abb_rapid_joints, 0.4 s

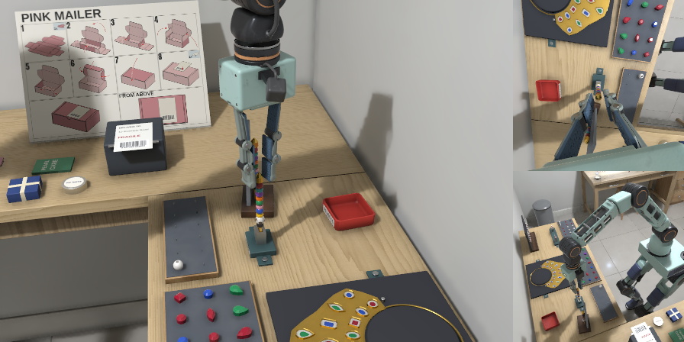R joints 6 36 19 76 -12 71 87, 596 59 152, -1 0 -100, -96 -28 1, 24. Torso joints 322. Base. Camera 404 -637 594, 22 82 -52, 96 -27 -2
MoveAbsJ [6.1,35.8,19.3,76.2,-11.9,70.5,87.3], vmax, fine, tool0;
g_MoveTo 23.7;
Set_torso [321.8];
Set_base [0.0,0.0,0.0];

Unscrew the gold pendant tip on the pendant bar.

g_MoveTo 1.0;
Set_base [-0.2,0.2,0.0];
